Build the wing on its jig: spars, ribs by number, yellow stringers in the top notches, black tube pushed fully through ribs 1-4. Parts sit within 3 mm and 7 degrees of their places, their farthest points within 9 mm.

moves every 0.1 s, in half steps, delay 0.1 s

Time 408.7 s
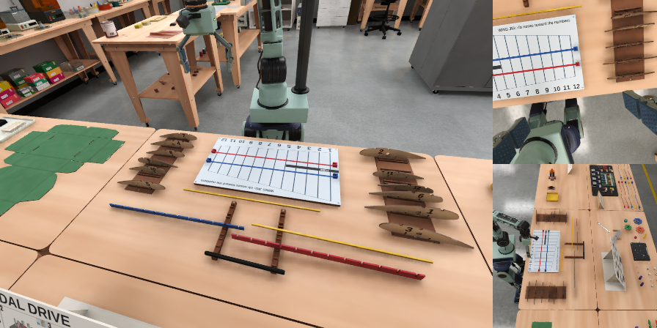C544 R460575445499600500401499511138e514510514

hold
B500502499
B501508495
B502516490
B502523485
B503527482
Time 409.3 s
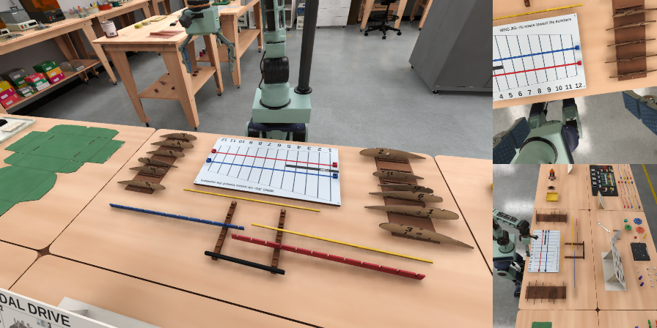C544 R463575445500600500401500513138e517510513

B504531479
B504532478
B503532479
B503529481
B503525484
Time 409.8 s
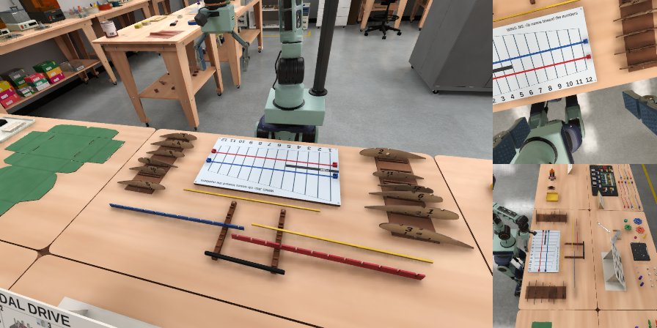C544 R475575446499600500402499521138e534510510

B502518488
B501511493
hold
hold
hold
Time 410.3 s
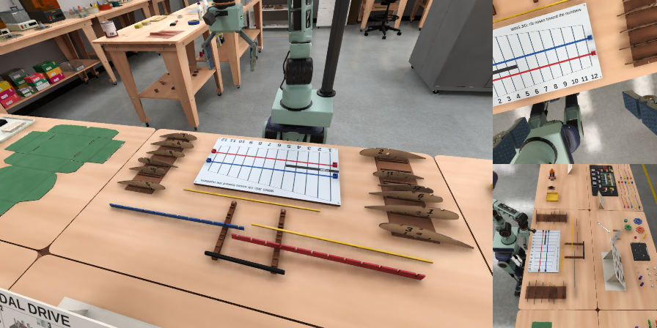C544 R480575446499600500403499524138e543510507

hold
hold
R504504491500504500460
R510510475500510500460
R521524442500520500460
